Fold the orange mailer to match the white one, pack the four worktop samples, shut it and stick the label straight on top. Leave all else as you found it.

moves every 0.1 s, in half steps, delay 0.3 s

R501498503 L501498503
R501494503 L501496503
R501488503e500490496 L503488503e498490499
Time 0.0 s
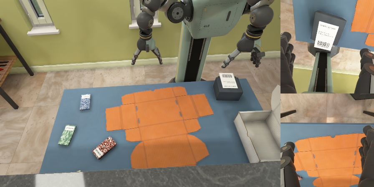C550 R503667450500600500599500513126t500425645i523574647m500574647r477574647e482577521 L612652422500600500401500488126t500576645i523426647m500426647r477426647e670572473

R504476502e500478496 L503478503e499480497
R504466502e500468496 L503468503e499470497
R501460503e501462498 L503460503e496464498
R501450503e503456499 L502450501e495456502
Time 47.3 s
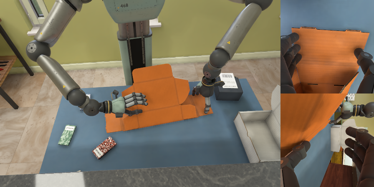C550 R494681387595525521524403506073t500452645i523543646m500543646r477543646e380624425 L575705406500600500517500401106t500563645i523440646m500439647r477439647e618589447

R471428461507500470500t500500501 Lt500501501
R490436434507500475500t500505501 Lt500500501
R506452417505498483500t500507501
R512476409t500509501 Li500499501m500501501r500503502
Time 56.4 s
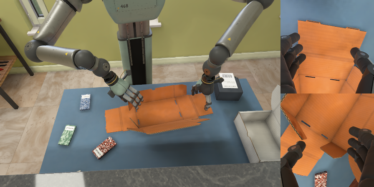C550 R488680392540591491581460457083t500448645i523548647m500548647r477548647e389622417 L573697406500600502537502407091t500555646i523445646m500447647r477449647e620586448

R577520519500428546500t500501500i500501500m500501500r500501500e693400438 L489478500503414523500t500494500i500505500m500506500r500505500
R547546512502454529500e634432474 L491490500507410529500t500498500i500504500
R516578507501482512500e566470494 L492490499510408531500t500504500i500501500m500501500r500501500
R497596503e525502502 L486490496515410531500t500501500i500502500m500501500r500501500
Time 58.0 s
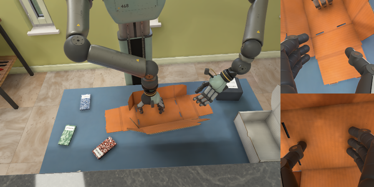C550 R507706396501600501598499518081t500449645i523547647m500548647r477547646e439602396 L566685399428568488501519598069t500545645i523458646m500458646r477457647e631596474

Rt500502500 L499502487565452542500
L499502493543468527500
L498500499516488509500
Rt500502500r500504500
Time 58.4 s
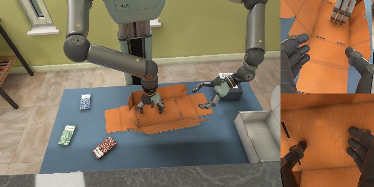C550 R507706396502600500598498518080t500450645i523547647m500548647r477547647e439602396 L566686396414549485465466587069t500545645i523458646m500458646r477457647e629604474

hold
hold
Rr500504500
L497498501
hold
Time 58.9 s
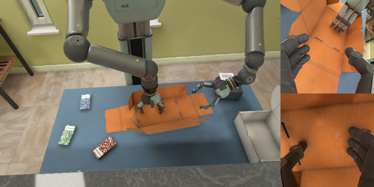C550 R507706396502600500598498518080t500451645i523547647m500548647r477548647e439602396 L566686396413547484462458582069t500545645i523458646m500458646r477457647e629605474

hold
L497498501
Rt500501501
R498504504
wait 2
R488504501
R467502496501502498500
R448504490501504498500t500499500r500500499
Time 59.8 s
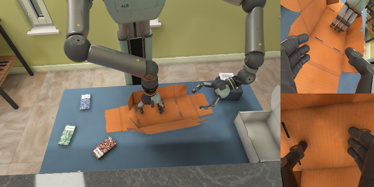C550 R507706396501600500598499518080t500451645i523547647m500548647r477549647e439602396 L566686396413547484462458583069t500545645i523458646m500458646r477457647e629605474

R439504489501506498500t500497500r500498500
R439504491501506498500t500495500r500497500
R439504491501506498500t500493500
R439504491501506498500t500492500
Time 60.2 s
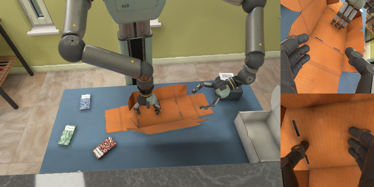C550 R499706394501600500599499516075t500456645i523547647m500548647r477550646e431602395 L566686395413547484462458583069t500545645i523458646m500458646r477457647e629605474

R438504492t500491500
R448504495502504501500t500490499
R469504497t500490499
Rt500490499
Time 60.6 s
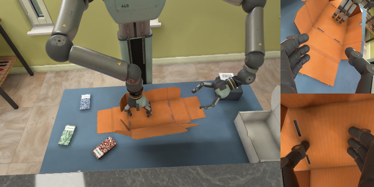C550 R488706391502600500599498512076t500455645i523547647m500548647r477548647e420601396 L566686396413547484462458583069t500545645i523458646m500458646r477457647e629605474

Rt500490499
R494502504500502500500t500490499
Rt500490499r500502500
hold
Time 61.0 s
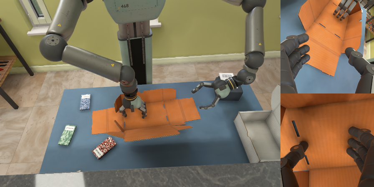C550 R484706391502600501599498512078t500452645i523547647m500548647r477546646e417601397 L566686396413547484462458583069t500545645i523458646m500458646r477457647e629605474

Rt500491500r500503500
R494502504t500492500r500504500
Rt500493500
R494504504r500503501
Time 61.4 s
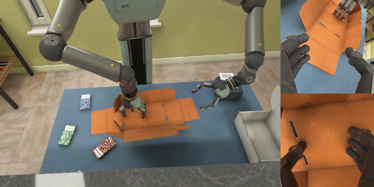C550 R484706391502600500599498511081t500449644i523547647m500548647r477547646e417601397 L566686395413547484462458583069t500545645i523458646m500458646r477457647e629605474

R494508504t500495500
R494514504t500496500i500501500
hold
Rt500497500
R494516504t500498500r500501500
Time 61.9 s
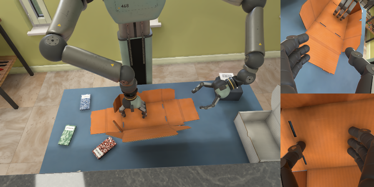C550 R484706391502600500599498511083t500447645i523547647m500548646r477548647e417601397 L566686396413547484462458583069t500545645i523458646m500458646r477457647e629605474

hold
Rt500499500 L496498498
R494518504t500500501 L482508481500502500500
R494522504 L461524454500504500500
Rt500501501r500501501 L449532438500506500500
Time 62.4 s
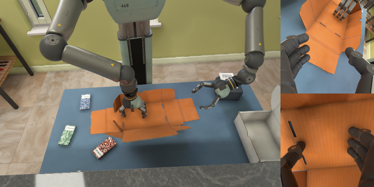C550 R484706391502600500599498511083t500447645i523547646m500548646r477548646e417601397 L566686396413547484462458583069t500545645i523458646m500458646r477457647e628606474

R492524503t500502501m500501501 L446532433501506498500e450526419
Ri500502500 L448532435501504498500e447522422
Rt500503500 L448532435
Rt500503500 L433524453498502499500
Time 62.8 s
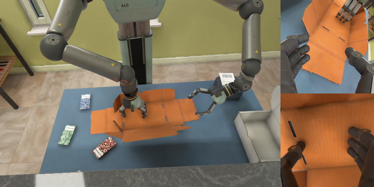C550 R484706391502600500599498511083t500447645i523547646m500548646r477548646e417601397 L558691386412546487465458584069t500545645i523458646m500458646r477457647e620612459

Rt500504500 L416510478
Rr500500501 L431494513
Rt500505501i500501501 L466484548
Ri500500501 L487480555
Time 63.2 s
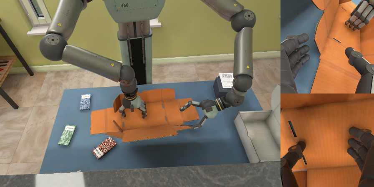C550 R484706391502600500599498511083t500448645i523548646m500548646r477549646e417601397 L544697374412547489467458585069t500545645i523458646m500458646r477457647e610617448

Rt500505501i500499500r500499501 L486480546
Rt500506501 L473480536e520490524
L457478533502500501500
Rt500507501r500499501 L445480526
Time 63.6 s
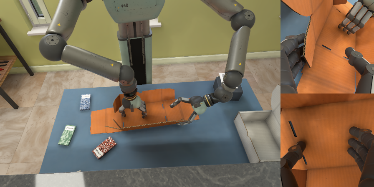C550 R484706391502600499599498511083t500448645i523549647m500548647r477549647e417601397 L537694383413547488467459585071t500545645i523456646m500457646r477456647e616617457

L437488518
Rt500508501r500498501 L445492506i500505501
L459498499t500501500m500499500r500499500
Rt500509500i500499500 L501510503t500505500i500498501m500495500r500496500
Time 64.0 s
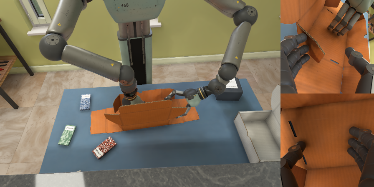C550 R484706391502600499599498511083t500448645i523549646m500548647r477549647e417601397 L528690390413547488466458584070t500545645i523453646m500457646r477457647e618617460

L547522516t500508500i500492500m500492500r500492500
L575524524486498496500t500511500i500486500m500489500r500489500
Rt500509501r500496501 L581516525471496492500t500511500i500485499m500490500r500490500e540476559
Rm500499500 L580508526462496488500i500492499e542468564
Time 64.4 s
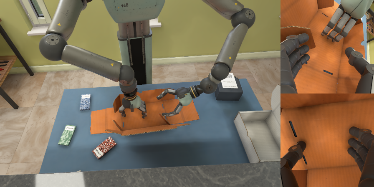C550 R484706391502600499599498511083t500449645i523548646m500549647r477550647e417601397 L526692392412547488466458584077t500548645i523455647m500453646r477453647e618618461

Rt500510501m500498500r500496500 L578506526458496486500
Rr500495500 L571510533461496485500
L561516540461496485500i500501500m500499500
Rt500511501i500499501m500498501 L538522554459496484500
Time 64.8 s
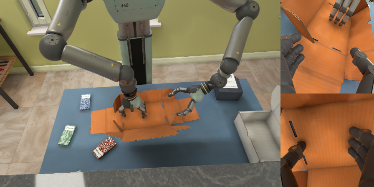C550 R484706391502600499599498511083t500449645i523548646m500549647r477550647e417601397 L542695396416549475462481590095t500557645i523442647m500444646r477444647e627612475

Rr500495501 L506526566461494485500
Rt500512501r500494501 L464518547472496490500
L428506510489498495500
Rt500512501m500497501 L436498476
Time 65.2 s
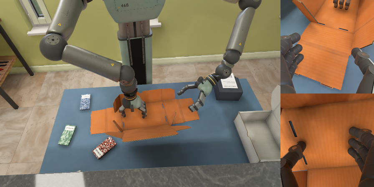C550 R484706391502600500599498511083t500448645i523548646m500549646r477549646e417601397 L554699406423548458459514590097t500558645i523443646m500443646r477444647e631609490

Rt500513501 L475496458
Rr500493501 L500494450
L497490446e493506466
Rt500513500r500492501 L486490443t500499500e489510460
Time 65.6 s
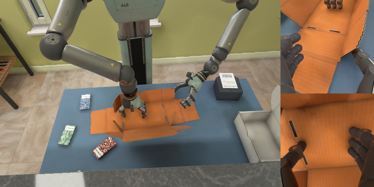C550 R484706391502600500599498511083t500449645i523549647m500549647r477550646e417601397 L543700407426547452458523588098t500559645i523443646m500443646r477444647e629613487

Rt500514500i500498501m500496501 L471490441
L457492448t500498500
Ri500498500 L448494460t500497500
Rm500496500r500492500 L450498476
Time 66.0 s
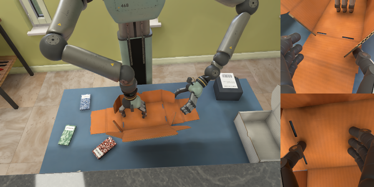C550 R484706391502600500599498511083t500449645i523548647m500549647r477549647e417601397 L540698394425547453458522588099t500560645i523443646m500443646r477444647e626616479

Rt500515499r500491500 L459498489
L466500498
Rm500495500 L466502503
Rt500516500 L469504506
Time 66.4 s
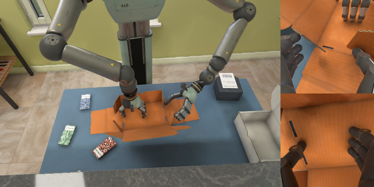C550 R484706391502600500599498511083t500449645i523548647m500549647r477549647e417601397 L531697388425547453458522588098t500558645i523443646m500443646r477444647e622620474

Rr500491501 L475504507
Rt500517500m500495501r500490501 L512500503
L561494501t500501501i500501501e521470516
L591488512
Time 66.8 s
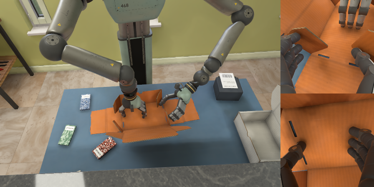C550 R484706391502600500599498511083t500448645i523548646m500548646r477549646e417601397 L525698389426547453458522588097t500557645i523442646m500443646r477444647e621622472

Rt500518500 L595484528t500501500
Rr500489501 L565488526
R497524503 L526494511
Ri500498501
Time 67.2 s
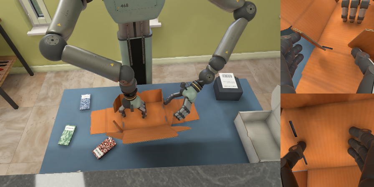C550 R484706391502600500599498511082t500449645i523548646m500548646r477549646e417601397 L539696391426547453458522588097t500558645i523443647m500443646r477444647e627615479

Rt500519500 Li500500499
hold
Rt500519499r500488500
Li500499500
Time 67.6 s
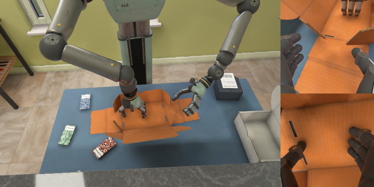C550 R484706391502600500599498511082t500449645i523548647m500548647r477549647e417601397 L545695394426547453458522588097t500558645i523443647m500443646r477444647e628613481

Rt500520499r500488500 L499502497
Ri500497500
hold
Rt500520499m500494500r500493500
hold
